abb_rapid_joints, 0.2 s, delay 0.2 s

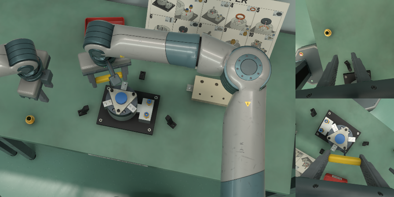R joints 101 2 -92 91 -79 88 -113, 540 115 209, 0 0 -100, -37 93 0, 79. L joints 107 59 -108 124 96 -83 -31, 494 304 159, 0 0 -100, 100 -8 0, 36. Torso joints 679. Base. Camera 119 -40 1328, 32 3 -95, 13 -99 1
T_ROB_R: MoveAbsJ [101.3,2.0,-92.5,90.6,-79.1,87.8,-113.3], vmax, fine, tool0;
T_ROB_R: g_MoveTo 78.8;
T_ROB_L: MoveAbsJ [107.3,58.5,-107.5,124.1,95.7,-82.6,-30.5], vmax, fine, tool0;
T_ROB_L: g_MoveTo 35.8;
Set_torso [679.1];
Set_base [0.0,0.0,0.0];

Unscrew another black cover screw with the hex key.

T_ROB_R: MoveAbsJ [101.4,2.0,-91.5,90.3,-78.8,88.9,-121.2], vmax, fine, tool0;
T_ROB_R: g_MoveTo 68.9;
T_ROB_L: MoveAbsJ [107.3,58.6,-107.5,124.2,95.7,-82.6,-30.4], vmax, fine, tool0;
Set_base [-0.1,0.0,0.0];
